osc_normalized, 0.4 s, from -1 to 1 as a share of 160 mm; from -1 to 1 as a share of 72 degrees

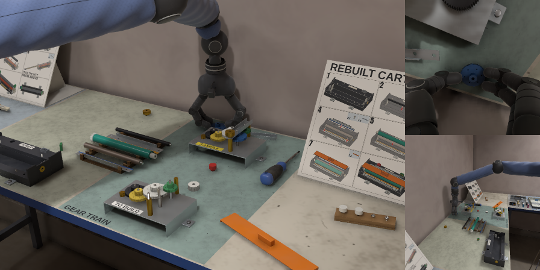R 979 7 6, 3 2 -100, -60 80 0, 40, tips 0 -32 159, 15 30 161, -15 30 160. Base. Camera 30 -1209 727, 53 73 -44, 80 -60 -4

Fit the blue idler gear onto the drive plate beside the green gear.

[0.001, -0.001, 0.224, 0.000, 0.000, 0.000, 0.67, 0.000, 0.000, 0.000, 0.000, 0.000, 0.000, 0.000, 0.000, 0.000, 0.000, 0.000, 0.000]
